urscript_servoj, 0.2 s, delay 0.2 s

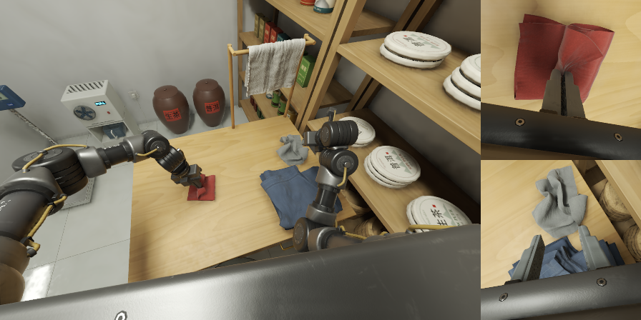R joints 17 -4 22 122 -19 -102 4, 540 -356 1021, 56 -12 -82, -17 -99 3, 45. L joints 66 24 -95 80 -59 -8 137, 513 121 847, -3 -28 -96, -7 -96 28, 3. Torso joints 861. Base. Head -9 54. Camera 122 -10 1546, 58 -9 -81, -15 -99 0
servoj([0.2886, -0.0768, 0.3777, 2.1296, -0.3286, -1.7739, 0.0624]) # right
rq_move(151) # right
servoj([1.1498, 0.4128, -1.6499, 1.4018, -1.0379, -0.1400, 2.3924]) # left
rq_move(248) # left
set_torso([0.861])
set_base([0.000, 0.000, 0.0000])
set_head([-0.1488, 0.9490])

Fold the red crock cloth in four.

servoj([0.2908, -0.0773, 0.3780, 2.1312, -0.3281, -1.7772, 0.0609]) # right
servoj([1.1668, 0.3325, -1.7177, 1.3469, -1.0946, -0.2218, 2.4485]) # left
rq_move(255) # left
set_torso([0.860])
set_base([0.000, 0.000, -0.0002])
set_head([-0.1507, 0.9486])
